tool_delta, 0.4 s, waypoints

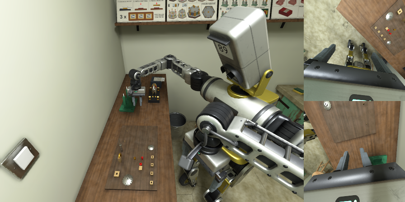R -112 602 761, 0 100 -10, -100 0 5, 34. L 129 430 221, 0 100 0, -47 0 88, 110. Base. Camera 809, -2 61 80, 100 3 0

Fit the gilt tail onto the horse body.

R654545538499486500500 L500500500 B500500500
